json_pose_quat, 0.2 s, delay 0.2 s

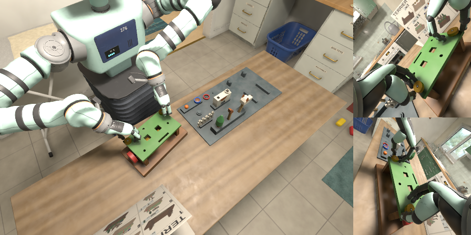R 436 -214 119, 0 0 -100, 76 65 0, 32, tips 12 15 105, 20 59 105, 5 60 105. L 430 -48 119, 0 0 -100, -98 19 0, 10, tips 3 -31 100, 21 -56 105, 5 -51 103. Base. Camera 767 -285 699, -40 37 -84, 69 73 -1
{"right": {"position": [0.436, -0.214, 0.119], "rotation": [0.000, -0.417, -0.909, -0.001], "gripper": 0.032, "thumb": [0.012, 0.015, 0.105], "index": [0.020, 0.059, 0.105], "middle": [0.005, 0.060, 0.105]}, "left": {"position": [0.430, -0.048, 0.119], "rotation": [0.001, -0.636, 0.771, -0.001], "gripper": 0.010, "thumb": [0.003, -0.031, 0.100], "index": [0.021, -0.056, 0.105], "middle": [0.005, -0.051, 0.103]}, "base": [0.000, 0.000, 0.000]}

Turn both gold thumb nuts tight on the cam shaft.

{"right": {"rotation": [0.001, -0.421, -0.907, -0.002], "gripper": 0.030, "thumb": [0.012, 0.018, 0.105], "index": [0.020, 0.060, 0.105], "middle": [0.005, 0.061, 0.105]}, "left": {"gripper": 0.028, "thumb": [0.012, -0.019, 0.104], "index": [0.020, -0.061, 0.105], "middle": [0.006, -0.059, 0.105]}}
